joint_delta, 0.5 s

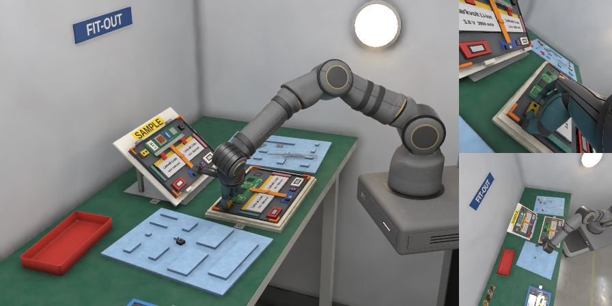R joints 14 54 32 77 120 -85 -20, 539 -63 27, 20 -12 -97, -53 -85 0, 12, tips 14 22 91, 14 55 92, 5 37 53. Torso joints 495. Base. Camera 716 1253 764, -13 -90 -41, -99 15 -3

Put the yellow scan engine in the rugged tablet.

R498509497500496507506488t500502500i500498499m500501499 B500500500
